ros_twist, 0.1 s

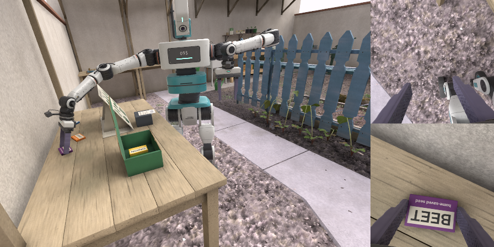R 530 -684 18, 24 -25 -94, -71 -70 0, 89. L 338 241 192, 0 0 -100, 0 -100 0, 76. Base. Camera 1395 64 510, -91 -7 -40, -4 100 -8

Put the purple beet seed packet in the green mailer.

right_twist: {linear: {x: 0.011, y: 0.045, z: 0.190}, angular: {x: 0.00, y: 0.00, z: -0.04}}
right_gripper: {position: 0.086}
left_twist: {linear: {x: 0.000, y: 0.000, z: 0.000}, angular: {x: 0.00, y: 0.00, z: 0.00}}
left_gripper: {position: 0.076}
cmd_vel: {linear: {x: 0.000, y: 0.000}, angular: {z: 0.00}}
